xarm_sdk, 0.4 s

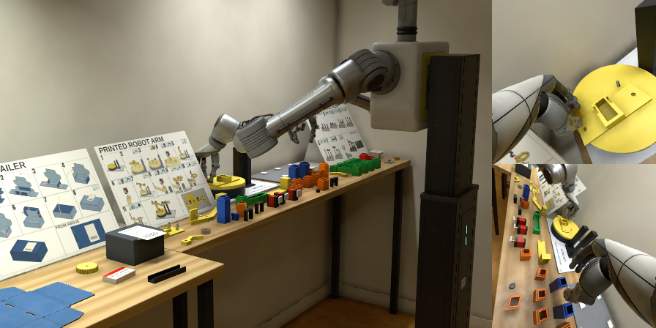R 527 -156 192, 0 0 -100, 67 75 0, 43, tips 14 21 134, 26 80 135, 7 80 135, -11 43 71. L 701 240 85, 0 1 -100, -100 9 0, 16, tips 16 -35 134, 25 -68 136, 4 -67 135, -11 -44 63. Base. Camera -759 2057 604, 57 -80 -20, -82 -58 0
right.set_servo_cartesian([527.1, -156.3, 192.0, -179.8, -0.1, 138.2])
right.set_gripper_position(352)
right.move_thumb(13.7, 20.9, 134.3)
right.move_index(25.7, 79.8, 135.0)
right.move_middle(7.3, 80.2, 135.3)
right.move_ring(-10.7, 43.4, 71.3)
left.set_servo_cartesian([700.9, 240.2, 85.4, -180.0, 0.3, -94.9])
left.set_gripper_position(134)
left.move_thumb(16.1, -35.1, 133.7)
left.move_index(25.2, -67.9, 135.6)
left.move_middle(4.2, -67.5, 134.6)
left.move_ring(-10.8, -44.3, 63.3)
base.move(0.0, 0.0, 0.0)

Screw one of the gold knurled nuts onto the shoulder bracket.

right.set_servo_cartesian([527.5, -155.9, 191.7, -179.8, -0.1, 138.2])
right.set_gripper_position(353)
right.move_thumb(13.5, 21.0, 134.3)
right.move_index(25.8, 79.9, 135.0)
right.move_middle(7.1, 81.1, 135.0)
right.move_ring(-10.7, 43.4, 71.4)
left.set_servo_cartesian([701.2, 243.2, 86.0, -180.1, 0.1, -125.5])
left.set_gripper_position(0)
left.move_thumb(19.1, -71.4, 116.6)
left.move_index(22.1, -46.2, 127.5)
left.move_middle(6.1, -49.0, 125.7)
left.move_ring(-10.9, -45.5, 60.4)
base.move(0.0, -0.1, 0.0)
